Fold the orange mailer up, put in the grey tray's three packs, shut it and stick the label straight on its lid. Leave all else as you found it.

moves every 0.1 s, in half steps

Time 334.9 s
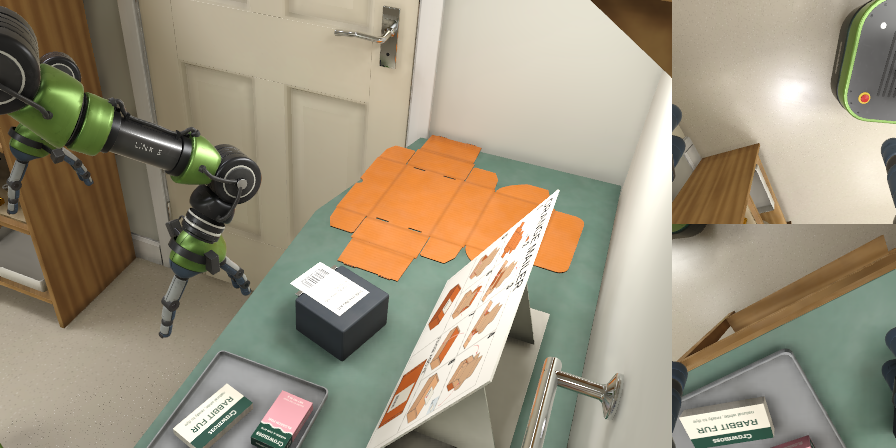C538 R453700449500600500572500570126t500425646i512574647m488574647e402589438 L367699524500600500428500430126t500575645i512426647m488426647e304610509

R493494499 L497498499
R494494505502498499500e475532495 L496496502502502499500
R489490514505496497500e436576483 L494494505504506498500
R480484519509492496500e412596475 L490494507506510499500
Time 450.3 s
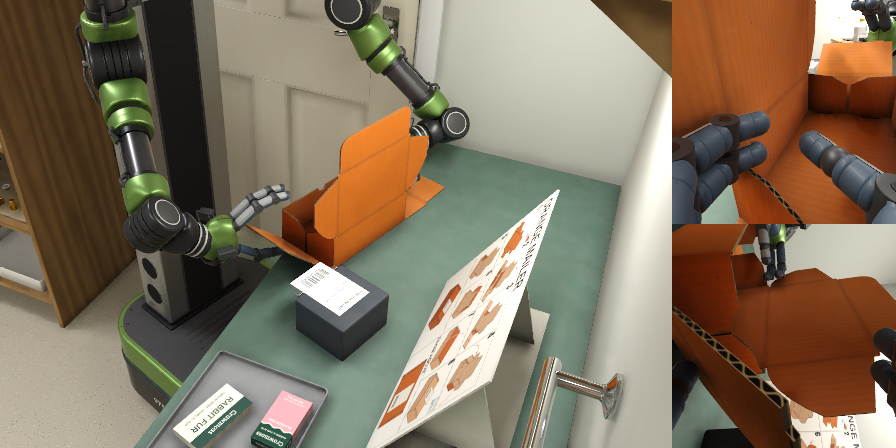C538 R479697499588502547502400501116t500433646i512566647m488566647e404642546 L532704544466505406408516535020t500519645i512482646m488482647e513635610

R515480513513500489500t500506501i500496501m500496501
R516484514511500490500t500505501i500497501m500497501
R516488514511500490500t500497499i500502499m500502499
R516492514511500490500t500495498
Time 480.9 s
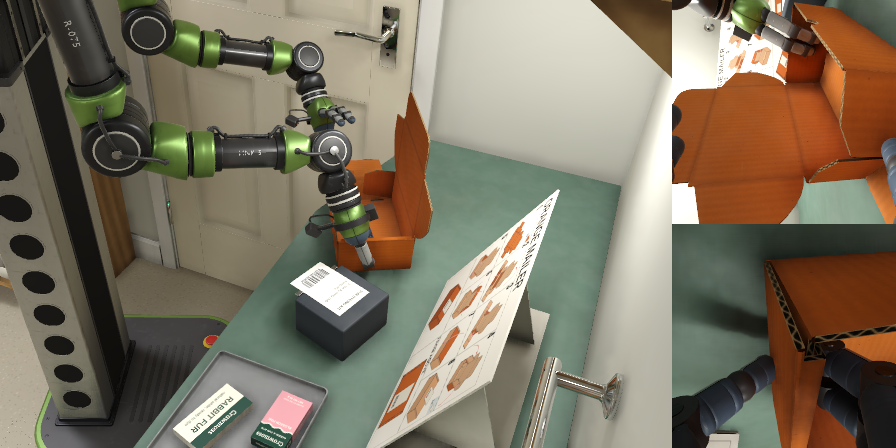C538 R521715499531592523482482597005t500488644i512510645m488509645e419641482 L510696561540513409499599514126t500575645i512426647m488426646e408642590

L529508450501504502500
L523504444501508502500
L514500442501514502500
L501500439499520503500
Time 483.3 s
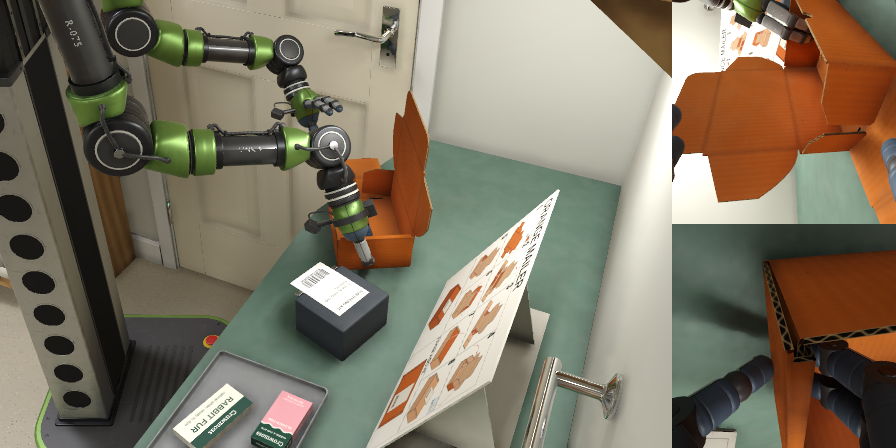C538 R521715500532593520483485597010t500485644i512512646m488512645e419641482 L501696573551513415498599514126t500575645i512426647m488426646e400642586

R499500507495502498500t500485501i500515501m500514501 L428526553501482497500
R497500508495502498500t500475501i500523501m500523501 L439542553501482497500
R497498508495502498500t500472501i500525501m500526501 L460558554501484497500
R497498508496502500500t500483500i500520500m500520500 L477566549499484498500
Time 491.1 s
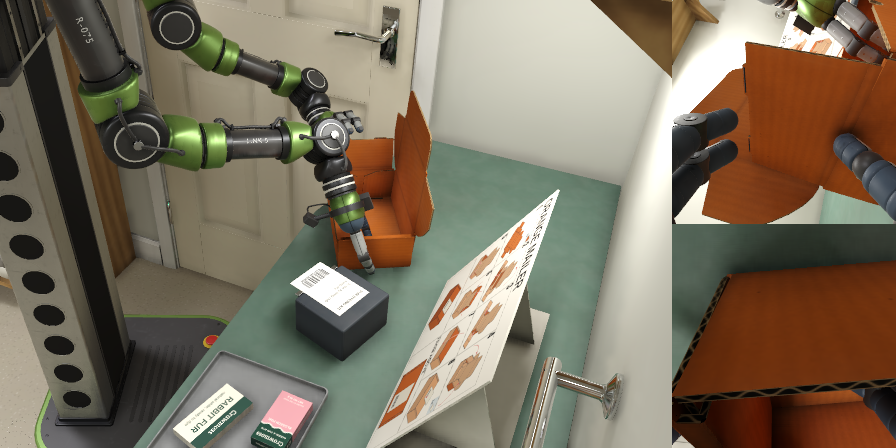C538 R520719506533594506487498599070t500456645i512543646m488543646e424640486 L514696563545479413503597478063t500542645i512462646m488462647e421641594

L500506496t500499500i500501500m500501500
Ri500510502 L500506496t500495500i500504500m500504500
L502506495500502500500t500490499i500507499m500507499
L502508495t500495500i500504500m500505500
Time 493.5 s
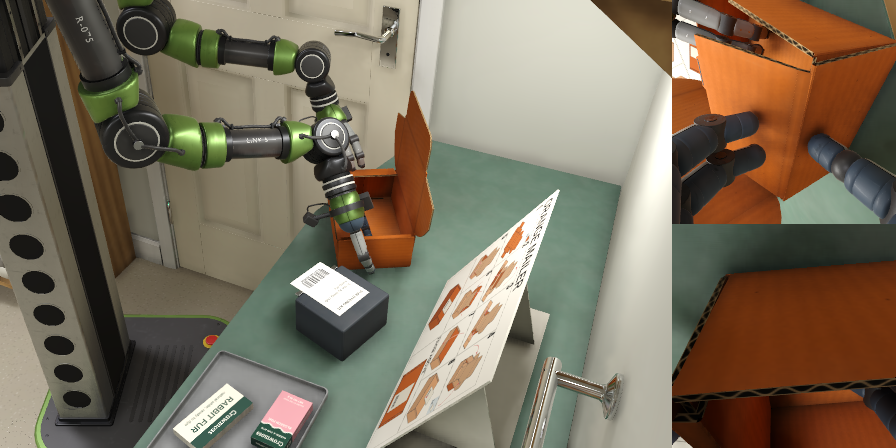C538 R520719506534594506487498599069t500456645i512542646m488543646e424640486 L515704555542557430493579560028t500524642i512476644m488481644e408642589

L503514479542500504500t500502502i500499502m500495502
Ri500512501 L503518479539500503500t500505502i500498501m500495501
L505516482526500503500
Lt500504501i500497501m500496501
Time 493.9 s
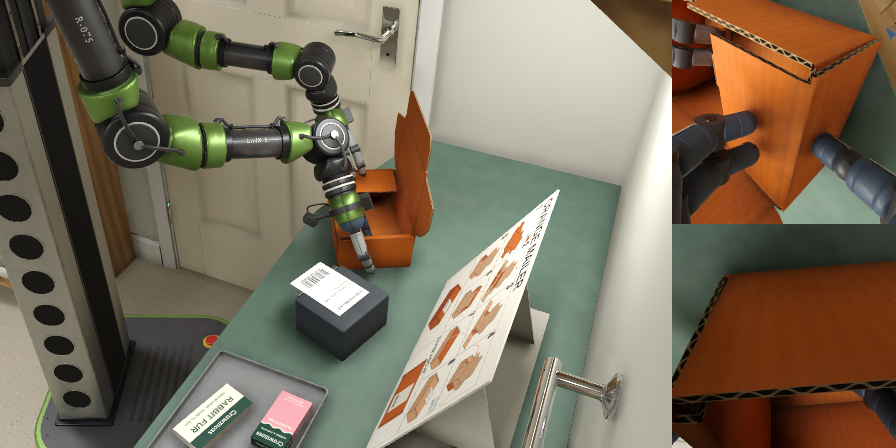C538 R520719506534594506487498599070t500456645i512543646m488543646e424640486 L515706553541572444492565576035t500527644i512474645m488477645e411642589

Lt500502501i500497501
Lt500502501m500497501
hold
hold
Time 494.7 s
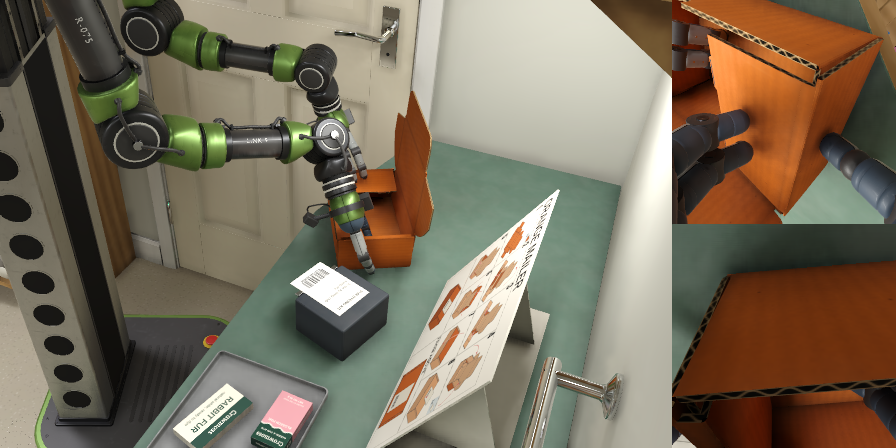C538 R520719506534594506487498599070t500456645i512543647m488543646e424640486 L516706552541573446491562578045t500533645i512469646m488472646e412642588

R500488500506498499500t500480500i500534496m500520500 L500516496531500505500i500504500
R502474499512496501500t500476500i500544491m500525500 L500520496540500505500
R504458498516494501500t500481501i500520497m500520500 L498520496540500505500i500506500m500502500
R498452496521492501500i500501502 L496520497535500503500t500498500i500506499m500503500
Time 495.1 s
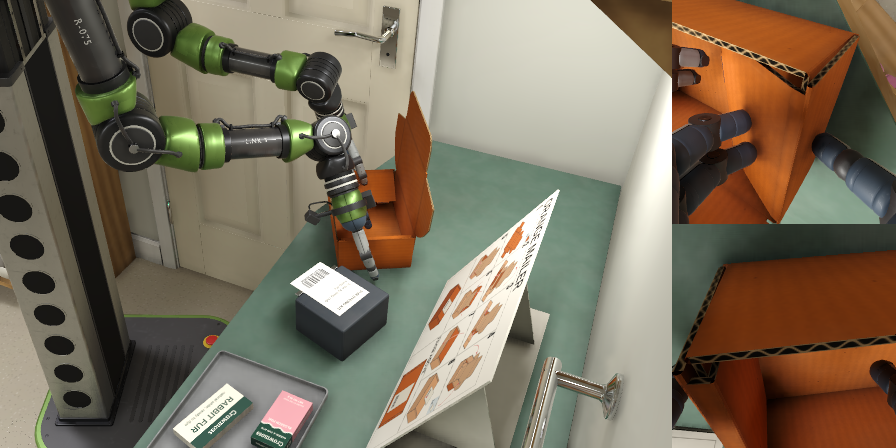C538 R521716506532594513486491599126t500431646i512585641m488569647e422641484 L516710552539584462490545589037t500527644i512471646m488475645e415642587

R496450497522492500500t500494500i500489505m500505500 L496520500530500503500t500498500
R496448497523492502500 L495520503525502501500i500504500
R497446499523492502500 L496518504521504501500
R498446501523492502500 L496516504513508500500t500498500i500504500m500503500
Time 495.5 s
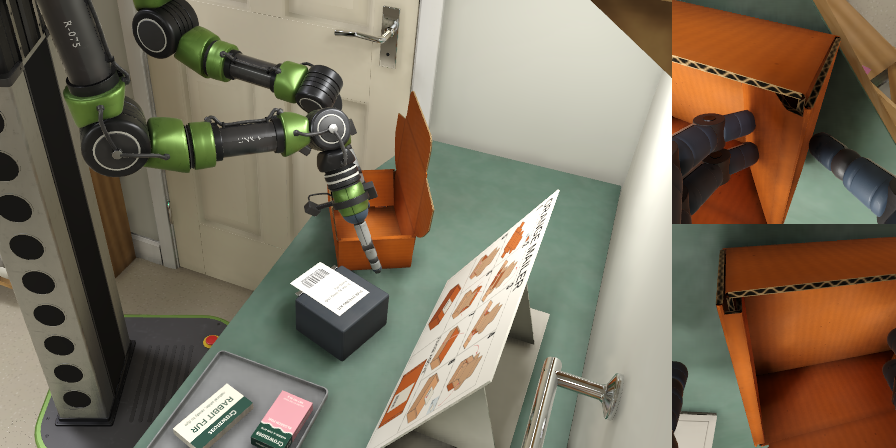C538 R520707505530591527481478596126t500425646i512574646m488574647e418641482 L516712552538589475490530595033t500525644i512474646m488477646e419641584

R496448500521492503500 L494512505507510501500t500498500
R496464497514494502500 L493510508504512500500t500497500i500505499m500504500
R498482496 L492506506503510501500t500496499i500506499m500504499
Lt500495499i500507499m500505499
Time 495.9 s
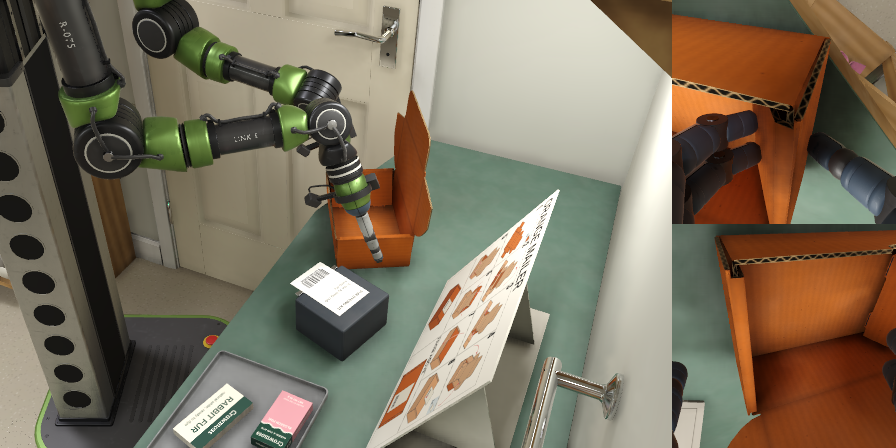C538 R520700505528589537478469592126t500425646i512574646m488574647e416642481 L515714553536590477496527596030t500524644i512475646m488479646e418641584

L496504502t500494499i500507499m500505499
Lt500494499i500507499m500505499
Lt500493499i500507499m500506499
L498498501t500492498i500507499m500507499
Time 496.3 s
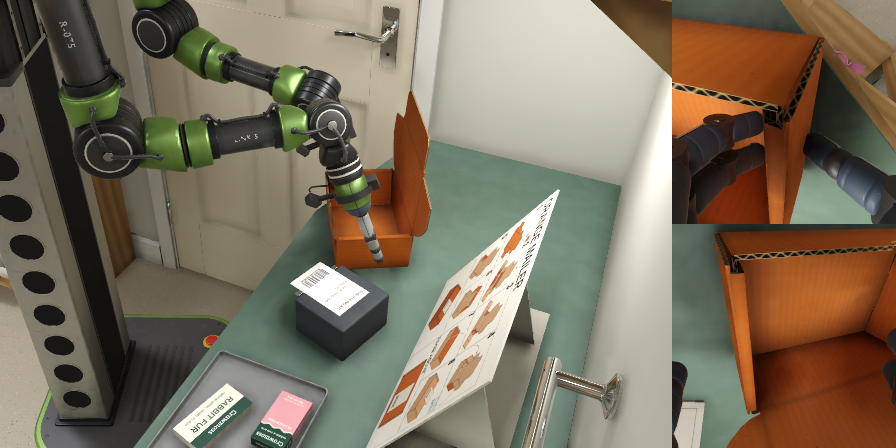C538 R520700505528588537478468592126t500425646i512574646m488574647e416642481 L515714553536590476497526596022t500520644i512480646m488482645e418641584

Lt500492498i500508498m500507498
Lt500491498i500508498m500508498
Lt500490497i500509497m500509497
L497500499t500490497i500510497m500510497
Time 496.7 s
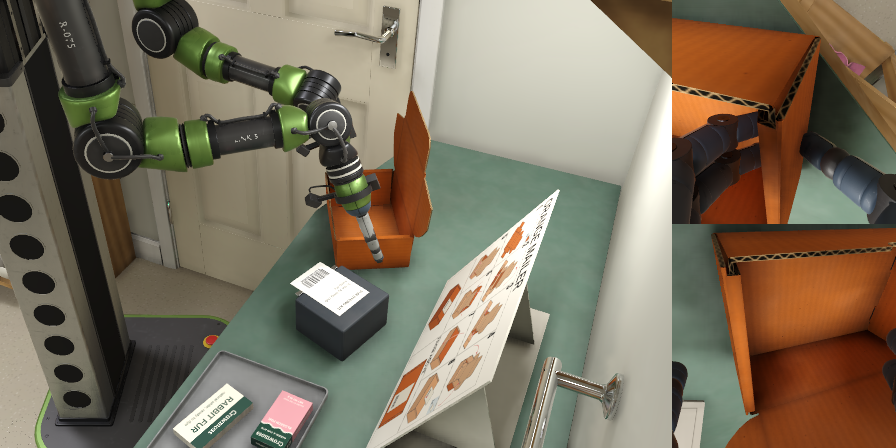C538 R520700505528588537478468592126t500425646i512574646m488574647e416642481 L515714553536590476497526596018t500518644i512482646m488484645e418641585

R500500500 L497502499501502497500t500489496i500511497m500511497
R502502499 L497502499504502498500t500488495m500512496
R503502496 L497502499506500499500t500487495i500512496
R501502493 L498504501507498501500t500486495i500513496m500512496
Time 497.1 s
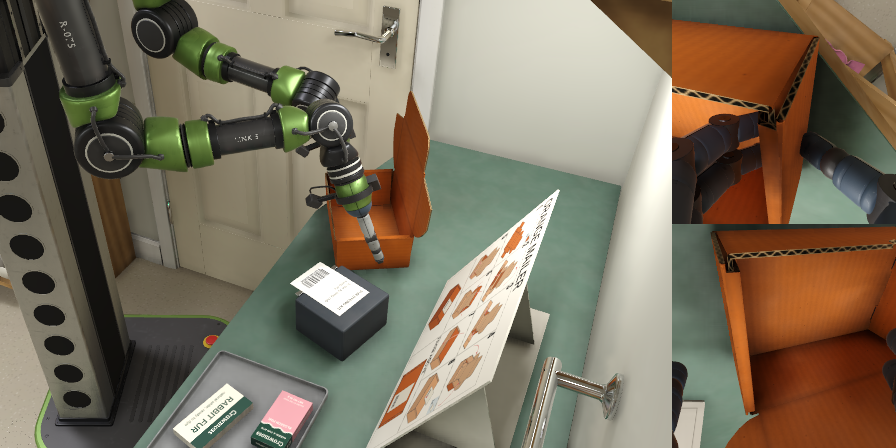C538 R520700505528588537478468592126t500425646i512574646m488574647e417642481 L515714553536591478498525597017t500518644i512482646m488484646e418641584

R501502493 L501506502509498500500t500485494i500513495m500513495
R499502494 L501506502510498502500t500484494i500514495m500514495
L499506503510496502500i500515495
L500508504t500483493i500515495m500515495
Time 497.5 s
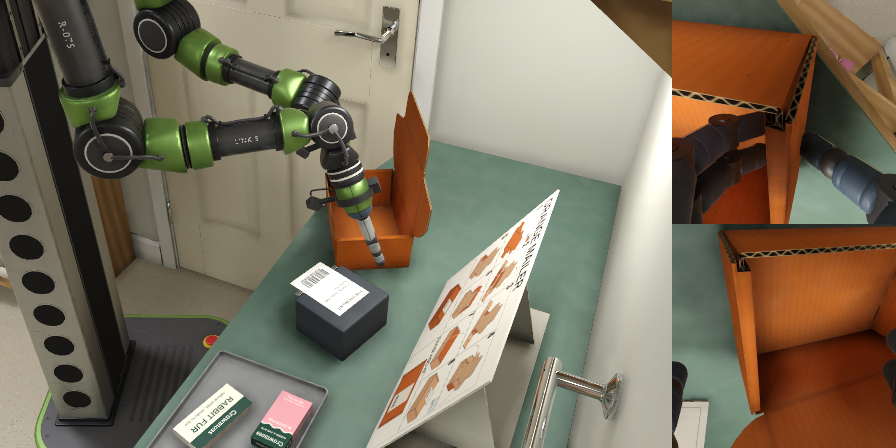C538 R520701504528588537478468592126t500425646i512574646m488574647e417642481 L515714553536592483496520598017t500517644i512482646m488485645e420641583

L499508507504498500500t500482492i500516494m500516494
L500508509
Lt500481491i500517494m500517493
hold
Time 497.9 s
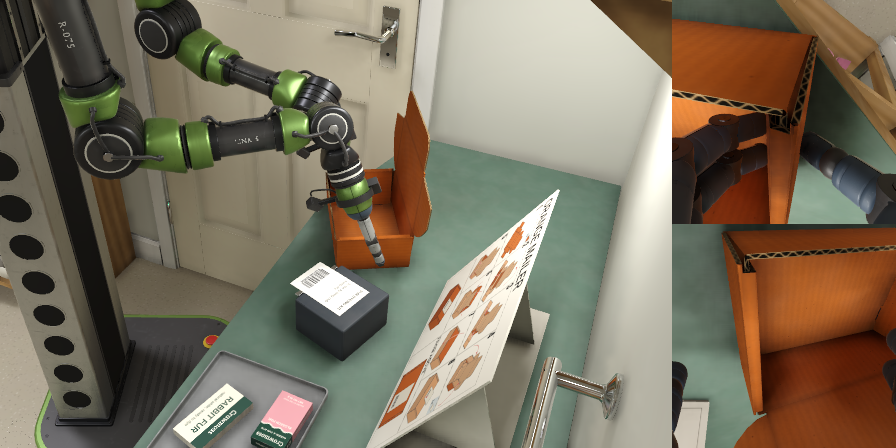C538 R521701504528588537478468592126t500425646i512574646m488574647e417642481 L515714554536592484496519598016t500517643i512483645m488485645e420641583

hold
hold
hold
R499498503
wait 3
L498508505494500501500
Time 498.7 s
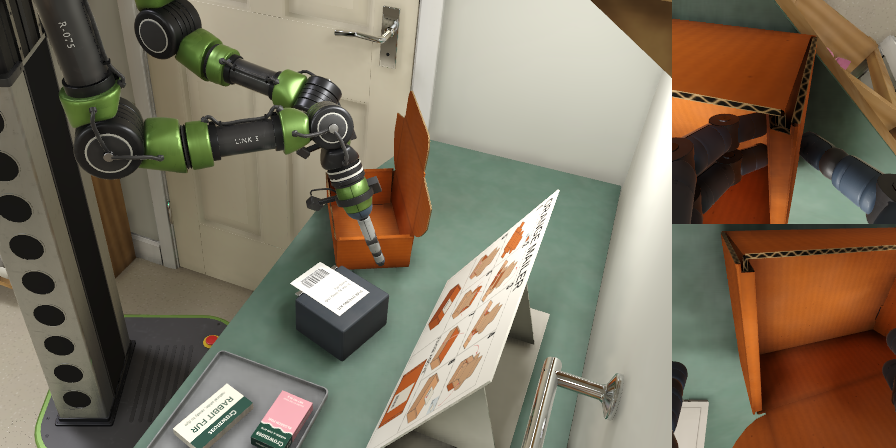C538 R521701504528588537478468592126t500425646i512574646m488574647e417642481 L515714554536592484496519598016t500517643i512483645m488485645e420641583

L496506506484500499500
L497506508477500498500
L497506508474500497500
L497506508474500497500
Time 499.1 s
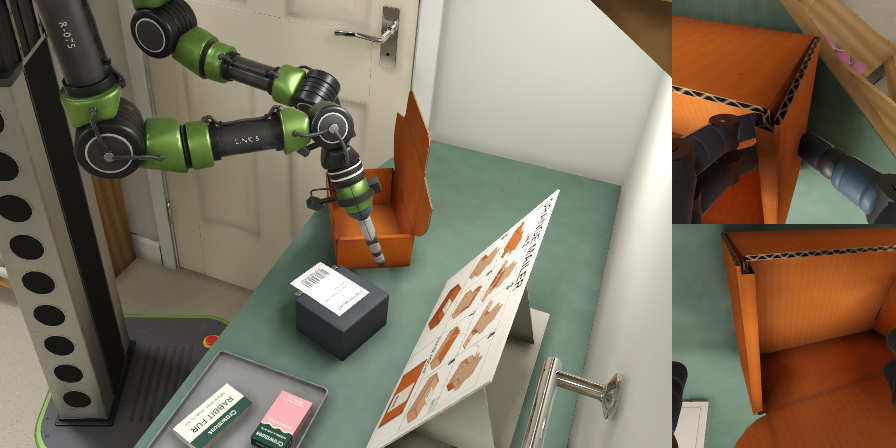C538 R521701504528588537478468592126t500425646i512574646m488574647e417642481 L515715554537589474496530595016t500516643i512482646m488484646e417641585

L496504506474500497500
hold
L497504504491498500500t500484494i500518493m500520492
hold
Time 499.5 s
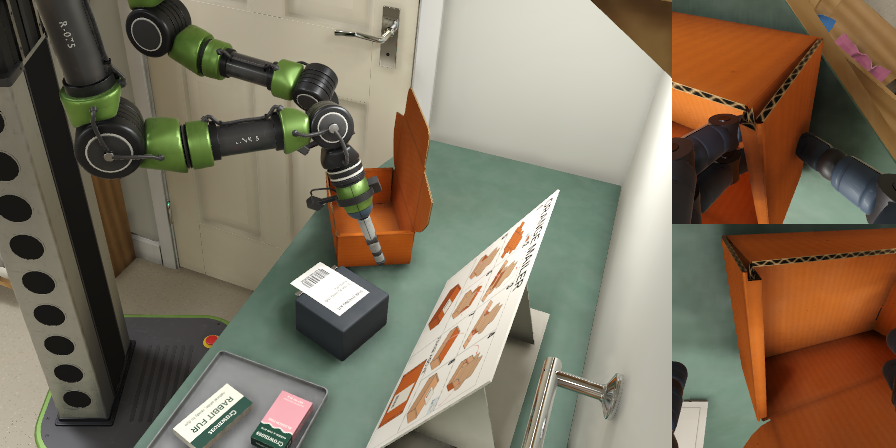C538 R521701504528588537478468592126t500425646i512574646m488574647e417642481 L515715555538585464497540592016t500515642i512482646m488483646e415642587

hold
L497504499507500501500
L498504496517500503500
L498504496524500504500
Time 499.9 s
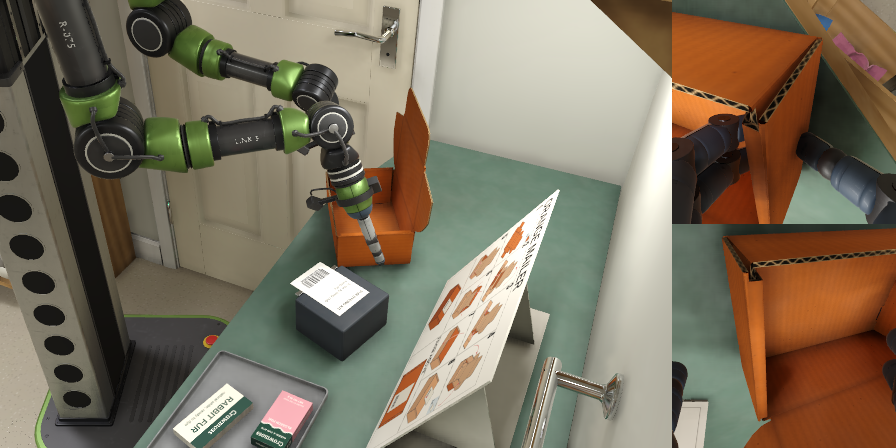C538 R521701504528588537478468592126t500425646i512574646m488574647e417642481 L515715555538586466497538592016t500515642i512482646m488483646e415642586

L498504496526500503500
L498506496526498503500
L498506496526498503500
hold
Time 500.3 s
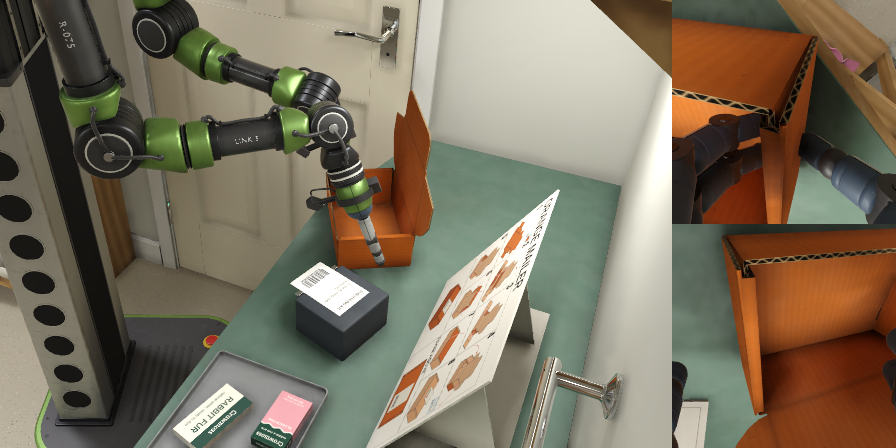C538 R520701504528588537478468592126t500425646i512574646m488574647e417642481 L515714554537591481496522597016t500516643i512483645m488485645e419641584

L498508501510500502500
hold
hold
L496508506487500500500
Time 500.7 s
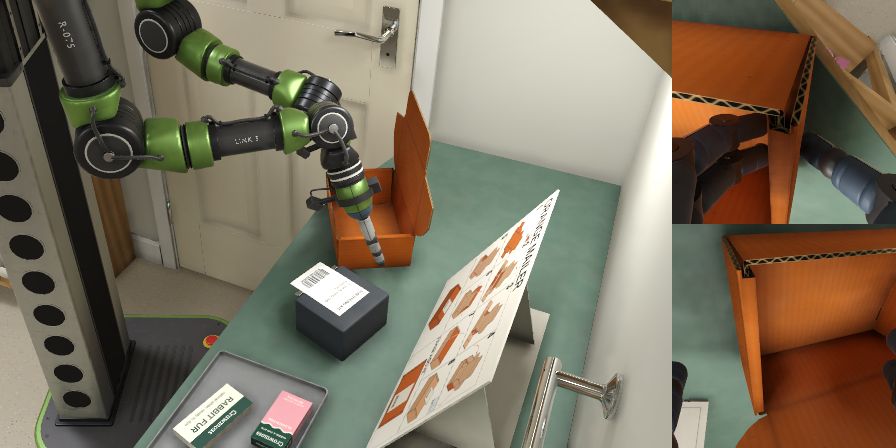C538 R520701504528588537478468592126t500425646i512574646m488574647e417642481 L515714554536592484495518598016t500517644i512483645m488485645e420641583

L497508508470500499500
L495508509459500498500
L495506509455500495500
L495506509454500496500
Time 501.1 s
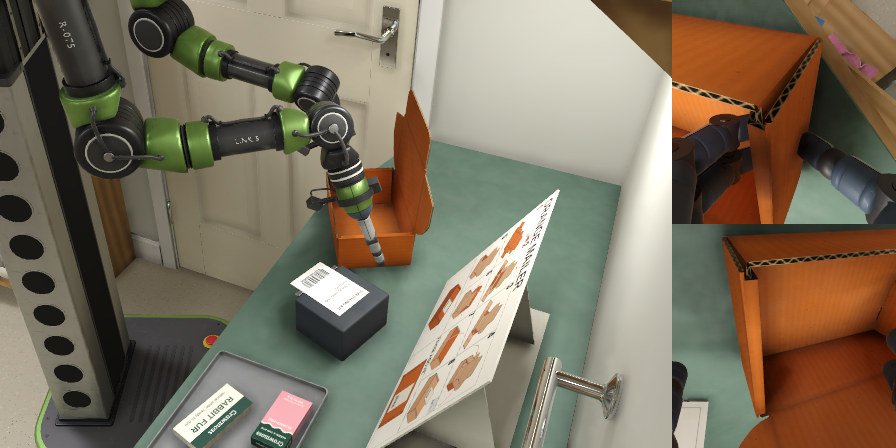C538 R521701504528588537478468592126t500425646i512574646m488574647e417642481 L515715555537588469496534594016t500516643i512483646m488484646e415642586

L496504506455500495500
L497504504467500496500
hold
Lm500520491
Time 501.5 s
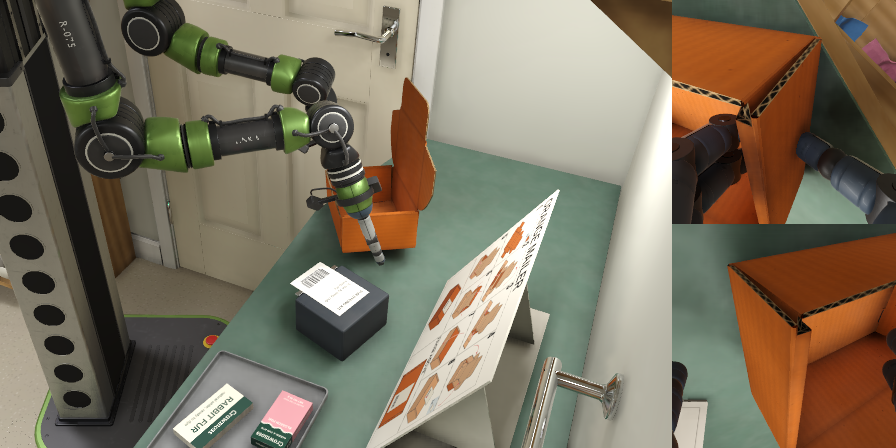C538 R521701504528588537478468592126t500425646i512574646m488574647e417642481 L515715556540577450497555583015t500515643i512482646m488484646e411642588

L496502497500500500500
L498502496514500502500
L497504495529500504500
L498504492540500505500
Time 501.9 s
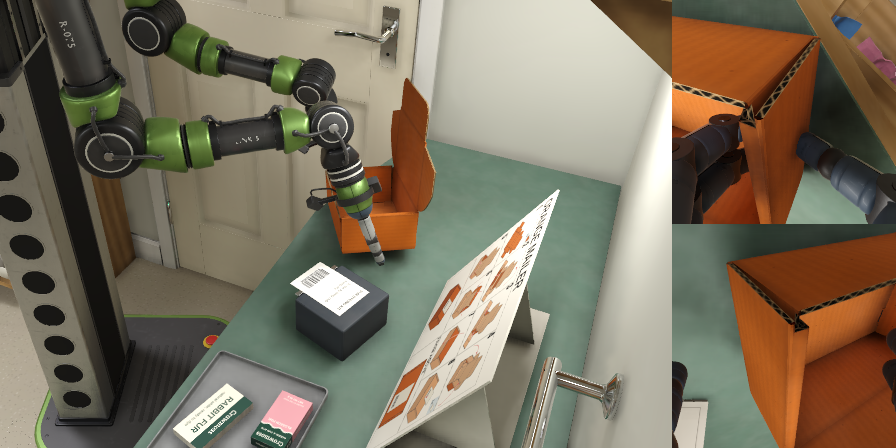C538 R521701504528588537478468592126t500425646i512574646m488574647e417642481 L515715555540579453497552585015t500515643i512482646m488484646e413642588

L498504492546500506500
L497506495547500506500
L498506496545500505500
L497506499530500503500
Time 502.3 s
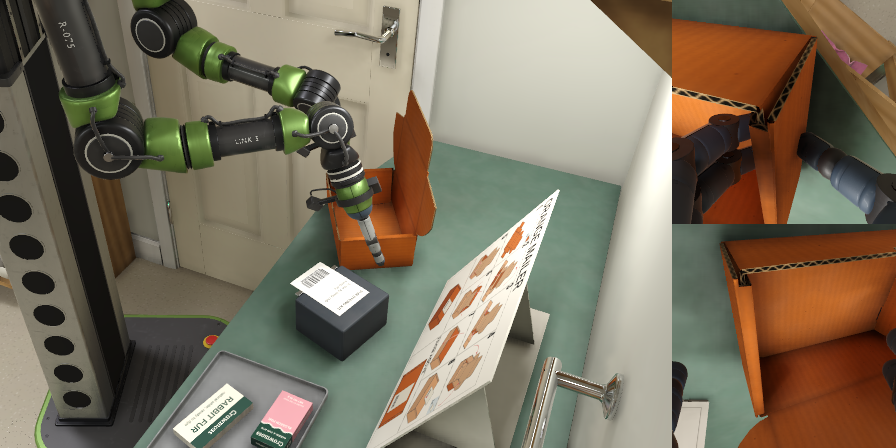C538 R521701504528588537478468592126t500425646i512574646m488574647e417642481 L515715554537590478496525597015t500516643i512482646m488485645e418641584

L498508501517500503500
L496508502
hold
hold
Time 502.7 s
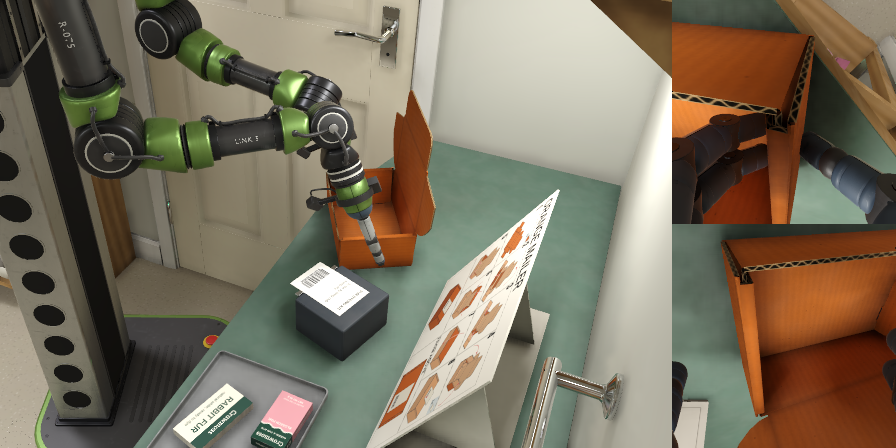C538 R521701504528588537478468592126t500425646i512574646m488574647e417642481 L515714554536592484495518598015t500517644i512483645m488486645e420641583

R503478501514502506500
R504456500529504514500
R508442498540506518500
R506442499543506519500
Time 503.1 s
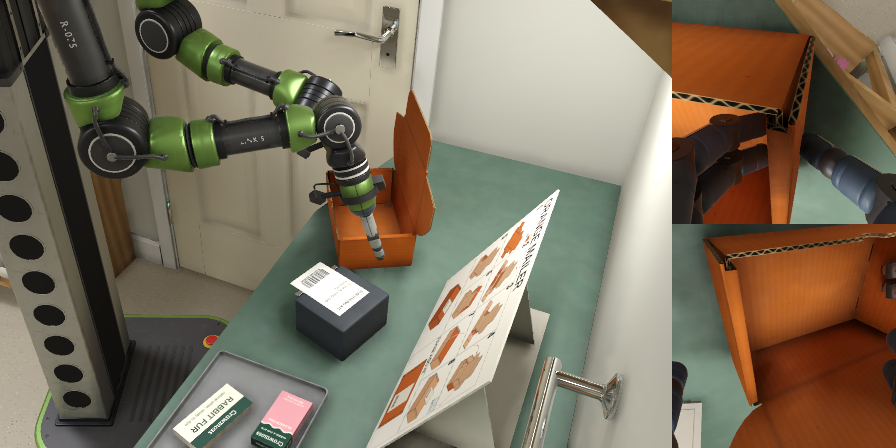C538 R521695504524584548482455588126t500425646i512574646m488574647e419641481 L515714554536592485495518598015t500517644i512483645m488486645e420641583

R506446504543506519500
R505454506544506521500
R507466510544506521500
R508478512544506521500
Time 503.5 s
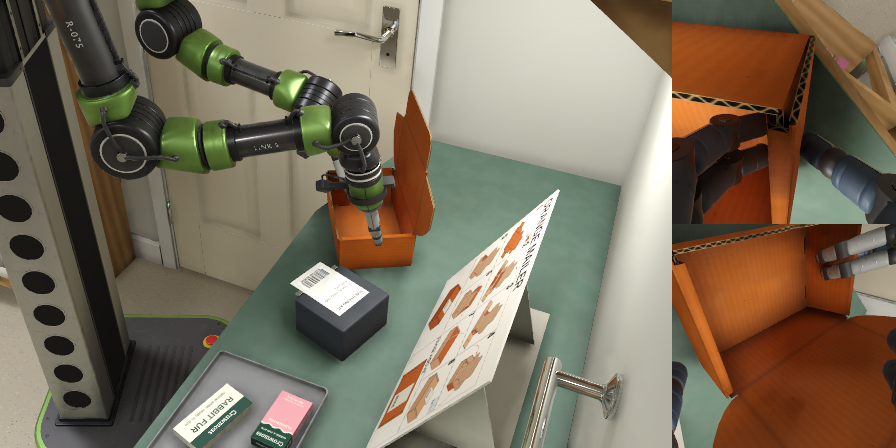C538 R522687506516572568492432573126t500425646i512574646m488574647e426640479 L515714554536592485495518598015t500517644i512483645m488486645e420641583

R509486513543506519500
R508492512541506520500
R507500510534506514500
R504508507523504511500
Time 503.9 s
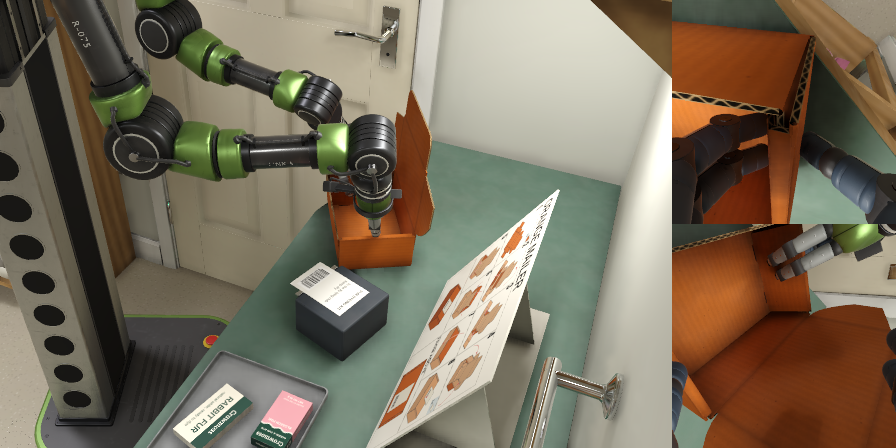C538 R524685508512556582502418557126t500425646i512574646m488574647e432639477 L515714554536592485495518598015t500517644i512483645m488486645e420641583

R500514504514502506500
R499518503 L497508504500500500500
R497514504 L496508504491500500500
Rt500498499 L496508506481500498500
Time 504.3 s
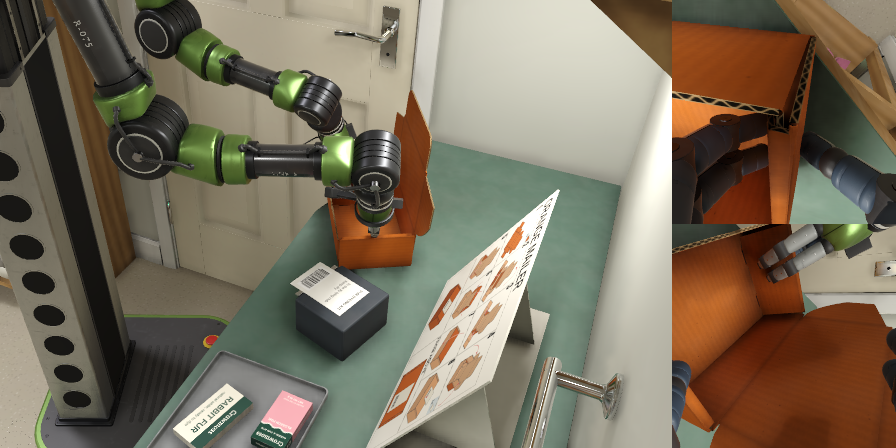C538 R524686508511550586507413550126t500428647i512574646m488574647e433639477 L515714554536592483495520598015t500517644i512483645m488486645e420641583

R498508505500500500500 L496506506474500497500
Rt500495497 L496506506472500498500
Rt500494497 L496506506472500498500
Rt500493497 L496504506472500498500
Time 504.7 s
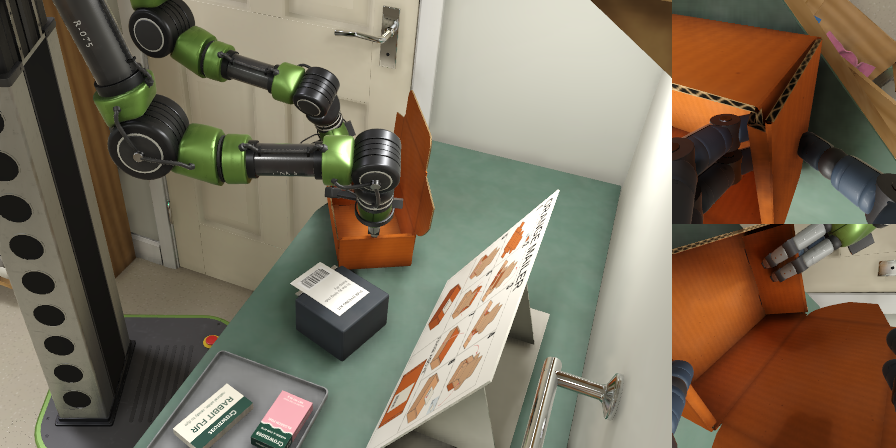C538 R524687508511551585507414551126t500429647i512574646m488574647e433639477 L515715555538587470496534594015t500516643i512483646m488484646e416641586

Rt500493497 L496504504480500496500
Rt500492497
hold
Rt500492496 Lt500486495m500520491
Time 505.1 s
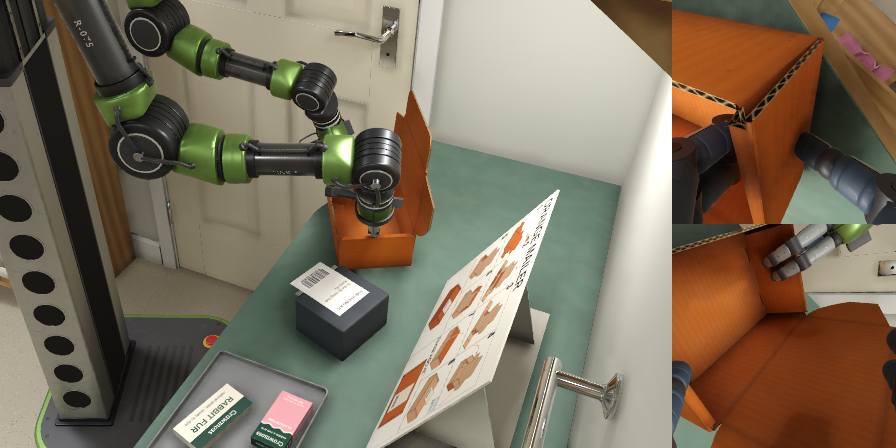C538 R524686508511551585507414551126t500428647i512574646m488574647e433639477 L515715555539584463497542591013t500515642i512484646m488484646e414642587

R497508504t500491496 L497502499498500501500
hold
Rt500490496
hold
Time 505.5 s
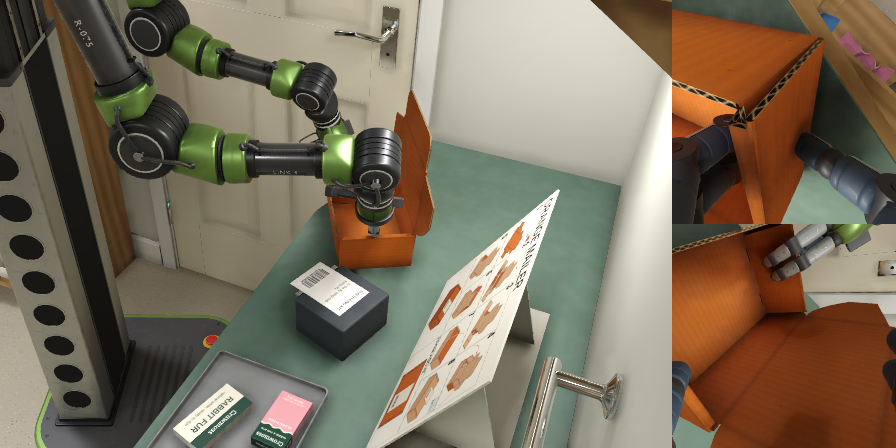C538 R524686508511551585507414551126t500427646i512574646m488574647e433639477 L515715555539584463497542591013t500515643i512485646m488485646e414642587

hold
Rt500490495
Rt500489495 L497506499505498502500
L498508496520498504500
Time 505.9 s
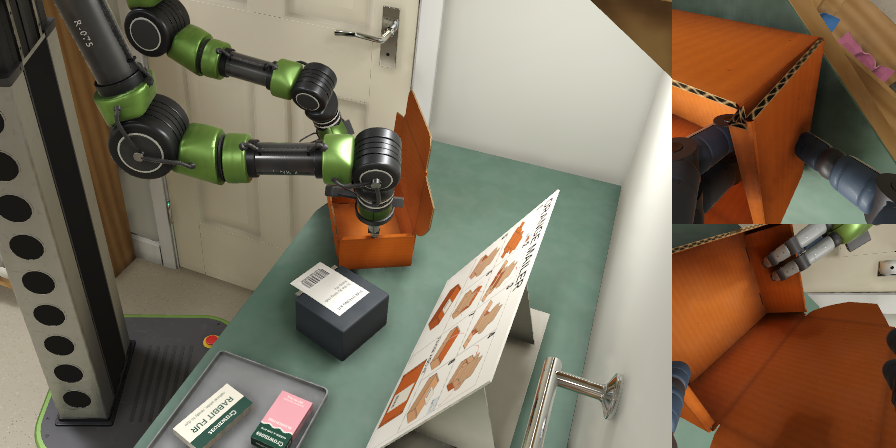C538 R524686508511551585507414551126t500427646i512574646m488574647e434639477 L515715555539584463497542591013t500515643i512485645m488485646e414642587

L499510494532496506500
Rt500489494 L498514492539494507500
Rt500488494 L498518492544492507500
L500522491544494507500t500485494i500513495
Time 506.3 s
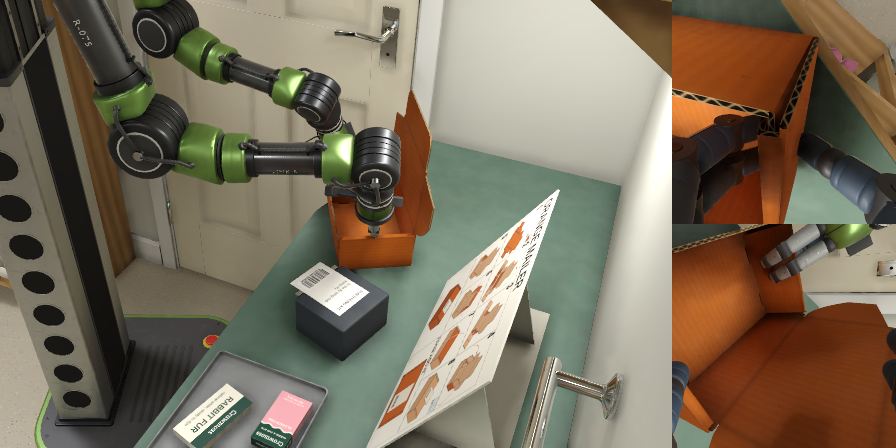C538 R524686509511551585507414550126t500426646i512574646m488574647e434639477 L515715554538591483492521597012t500516643i512486644m488487644e420641583

Rt500488494 L499522494537496506500t500482492i500513495m500514495
hold
L498518501504500503500
Rt500488494 L497514504487506502500
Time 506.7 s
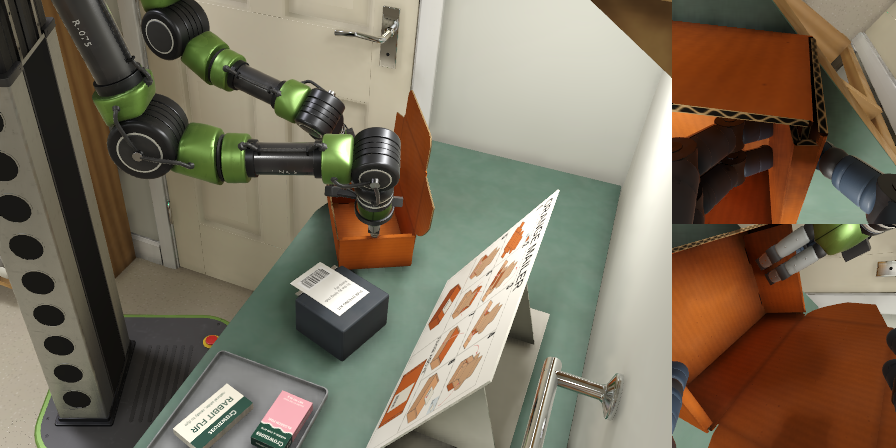C538 R524686508511551585506414550126t500426646i512574646m488574647e434639477 L515715554536593498490506599012t500517643i512487644m488488643e425640579

L496510506476510501500
L495506507470512499500
L495504507468512498500
L494500505467512496500
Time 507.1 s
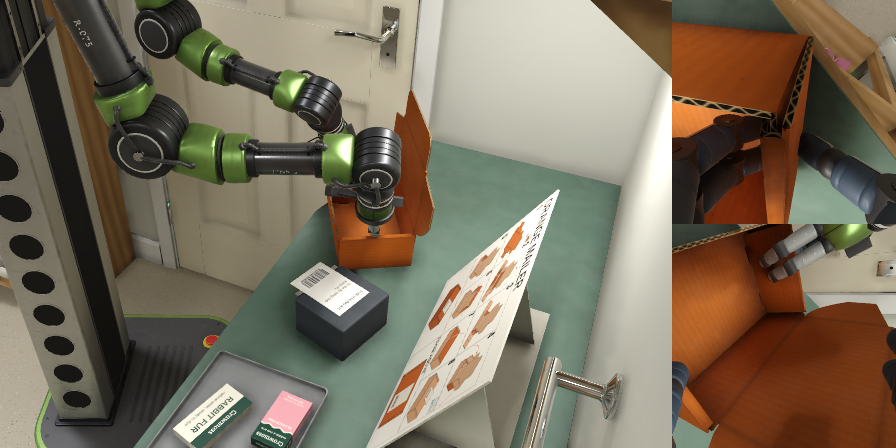C538 R524686508511551585507414551126t500426646i512574646m488574647e434639477 L515715554536591481496522598012t500515643i512485645m488487644e420641584

Rt500487493 L496498504472510498500t500483493i500515494m500515494
hold
hold
L499498498497502499500
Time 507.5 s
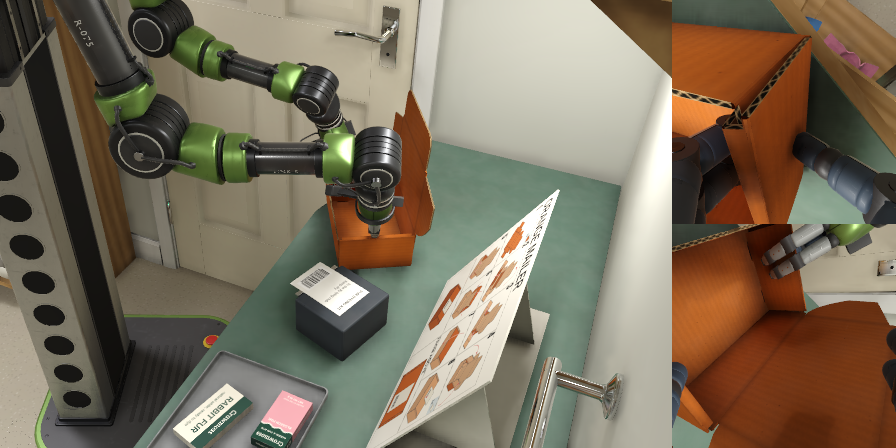C538 R524686509511551585507414551126t500425645i512574646m488574647e434639477 L515715555536588469501533594008t500513642i512487645m488488645e416642586

Rt500487494
hold
hold
Lt500487494m500514494
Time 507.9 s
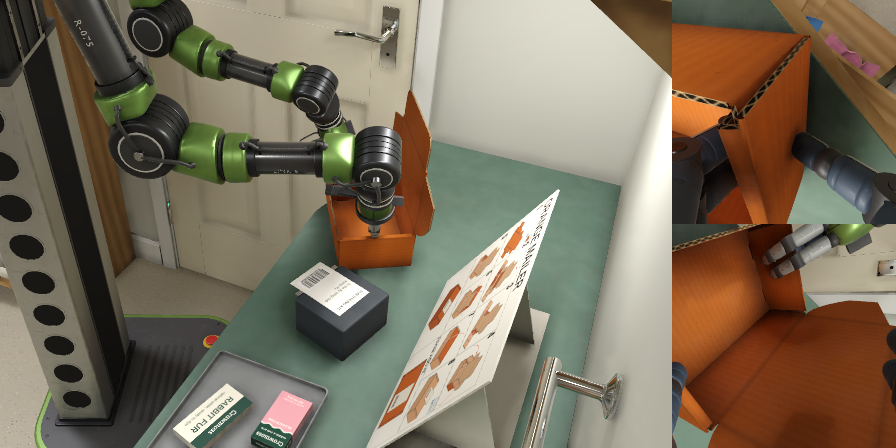C538 R524686509511551585507414551126t500425646i512574646m488574647e434639477 L515715555536588469501533594007t500513642i512488645m488489644e416642586

R496504502 L498500496503498501500
R496486502 L498502496507496501500t500485494i500514494m500516493
R495472507510498497500 L498502496514494502500
R490462516519498497500t500492495 L498502496516494501500t500487495i500511495m500513494
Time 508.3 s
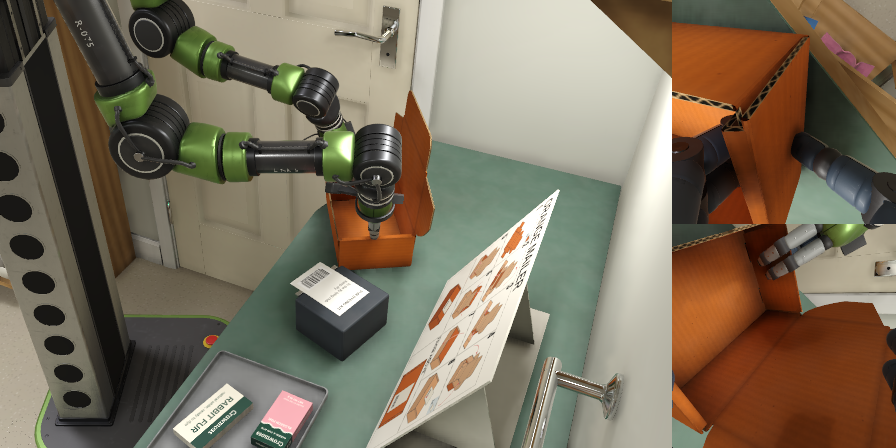C538 R524684509511550586507413550126t500415641i512574646m488574647e433639477 L515715555536589473499529596004t500511642i512491644m488491644e417642586

R488462530530496497500t500505502 L496500497517492503500t500493498i500507497m500509496
R487468542538494497500t500510505 L497502499517492503500
R491478549545494496500t500510505 L497502499514494502500
R494488550547494495500 Lt500491497i500508497m500510496
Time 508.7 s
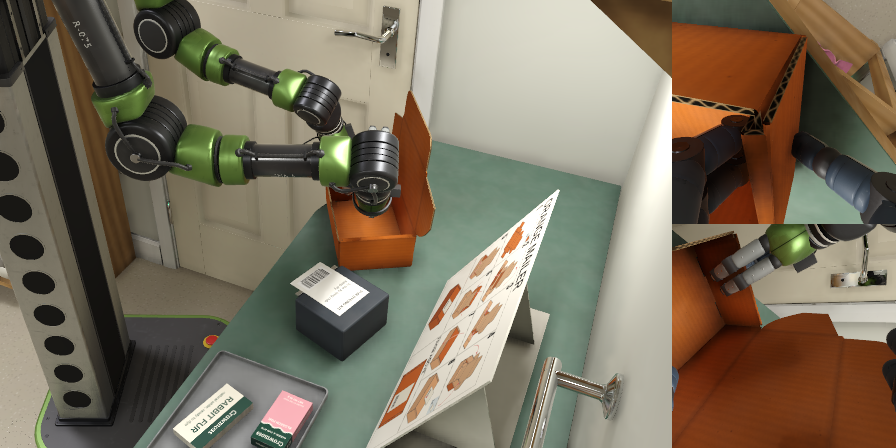C538 R523678514509535593504406534126t500420643i512574646m488574647e432639477 L515715554536592483495521598005t500512643i512490644m488490644e420641583

R498496550545494496500 Lt500489496i500510496m500512495
R499502552545494496500 Lt500486494i500511495m500514494
R501506551546494497500 Lt500484493i500513494m500516493
R501508551546494497500 Lt500485493
